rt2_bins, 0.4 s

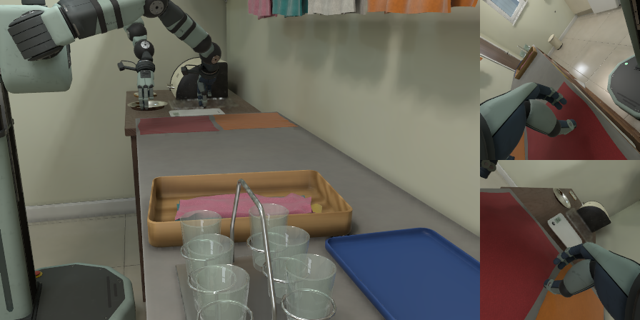R 547 82 67, 0 0 -100, 9 100 0, 30, tips 13 18 104, 20 61 106, 5 61 105, -8 34 55. L 347 103 68, 0 -1 -100, 9 100 -1, 30, tips 13 -17 105, 20 -60 106, 5 -61 105, -8 -34 55. Base. Camera 202 -1444 342, 28 91 -29, 95 -30 0

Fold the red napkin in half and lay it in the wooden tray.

0 129 124 108 128 127 127 157 128 128 128 128 128 128 128 128 128 128 128 128 127 123 108 128 128 128 159 128 128 128 128 128 128 128 128 128 128 128 128 128 128 128
